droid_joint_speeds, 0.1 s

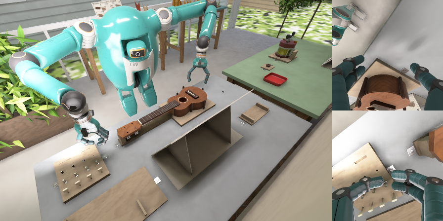R joints 68 76 -65 89 89 -79 -38, 485 -395 76, 1 -1 -100, 39 92 0, 13, tips 0 -16 129, 12 14 131, -12 14 131. L joints 57 98 -72 134 -102 47 94, 332 306 59, 18 -21 -96, 77 64 0, 89, tips 0 54 145, 12 -53 147, -12 -53 147. Torso joints 478. Base. Camera 1004 -347 646, -63 37 -68, 54 84 -3

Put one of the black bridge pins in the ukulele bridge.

[-0.21, -0.01, 0.04, -0.61, 0.08, 0.17, -0.36, 0.90, 0.000, 0.000, 0.000, 0.000, 0.000, 0.000, 0.000, 0.000, 0.000, 0.00, 0.01, 0.00, 0.01, -0.01, 0.00, 0.01, 0.29, 0.000, 0.000, 0.000, 0.000, 0.000, 0.000, 0.000, 0.000, 0.000, 0.000, 0.000, 0.000, 0.00]
